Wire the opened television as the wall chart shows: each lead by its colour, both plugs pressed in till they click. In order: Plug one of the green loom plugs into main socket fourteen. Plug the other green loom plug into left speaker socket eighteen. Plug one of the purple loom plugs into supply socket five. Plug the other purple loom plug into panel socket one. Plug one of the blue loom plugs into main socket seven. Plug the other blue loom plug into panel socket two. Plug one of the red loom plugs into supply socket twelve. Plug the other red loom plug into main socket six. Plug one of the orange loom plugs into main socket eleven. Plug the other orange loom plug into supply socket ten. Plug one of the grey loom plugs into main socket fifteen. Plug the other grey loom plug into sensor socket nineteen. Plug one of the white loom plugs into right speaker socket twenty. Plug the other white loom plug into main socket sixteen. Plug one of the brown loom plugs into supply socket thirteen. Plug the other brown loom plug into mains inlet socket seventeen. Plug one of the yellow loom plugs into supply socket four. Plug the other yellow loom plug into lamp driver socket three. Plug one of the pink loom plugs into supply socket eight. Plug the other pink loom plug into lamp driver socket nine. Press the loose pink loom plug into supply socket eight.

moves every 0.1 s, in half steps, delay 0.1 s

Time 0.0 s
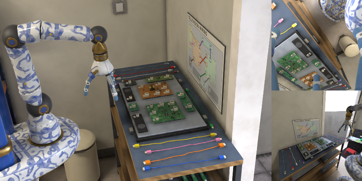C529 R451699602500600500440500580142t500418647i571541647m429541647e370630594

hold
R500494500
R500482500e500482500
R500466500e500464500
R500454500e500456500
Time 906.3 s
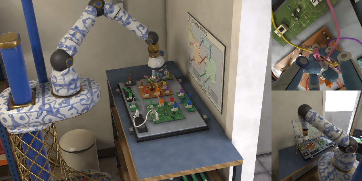C529 R513751719511599505557498418020t500529602i506510647m487498644e438645726

R500502500499488501500
hold
R501502499500498500500
hold
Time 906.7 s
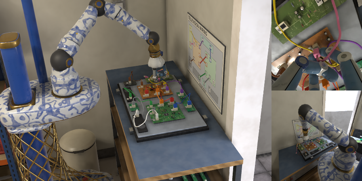C529 R513751719510599505563497422020t500528602i506511646m487498643e439644725

hold
R500502500500510500500
R500502500500518500500
R501502499500522500500
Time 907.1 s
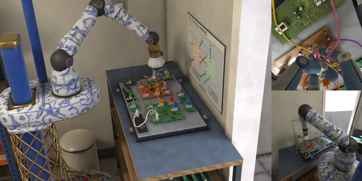C529 R513751719511599504558497418020t500528602i506510646m487498644e439645725

R501502499500522500500
R500502500500522500500e495512514
R500502500500522500500
R501504501500522500500
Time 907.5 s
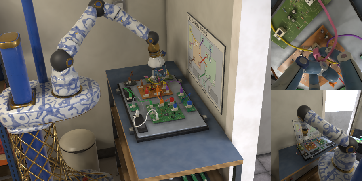C529 R513751719511599503545498411020t500529602i506510647m487498644e438646727

R501504499500522500500
R501502499500522500500
R501502499500522500500
hold
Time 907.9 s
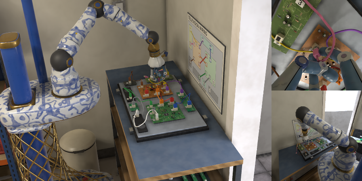C529 R514751718511599501530498405020t500528602i506510647m487498644e437648729

R500504500500504500500
hold
hold
R500502500500494500500
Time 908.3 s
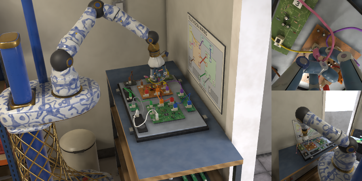C529 R514751718511599501526498404020t500529602i506510647m487498644e437648730

R500502500500488500500
R501500499500482500500
R500500500500476500500
R500500500500472500500
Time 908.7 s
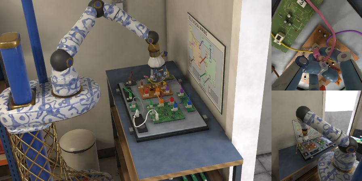C529 R514751719511599502537498407020t500529602i506510647m487498644e437647729

R501500499500472500500
R501502499500474500500
R501502499500474500500e505498494
R500502500500474500500
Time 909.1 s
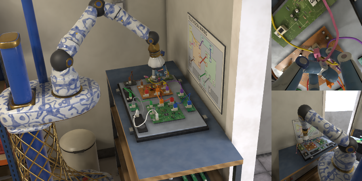C529 R514751719511599504555498417020t500528602i505511646m487497643e439645726

R500502500500478500500
R500502500500486500500
R501504499500494500500
hold
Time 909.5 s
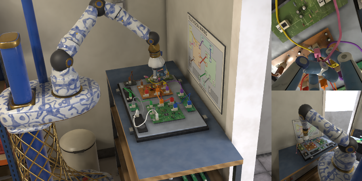C529 R513751719510599506566498425020t500529602i505512646m488497643e440644725

hold
R500502500500500500500
hold
hold
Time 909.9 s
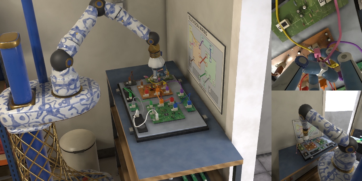C529 R513751719510599506567498426020t500529602i505512646m488497643e440644724

R500502500500510500500
R500502500500518500500
R500504500500522500500
R500504500500522500500
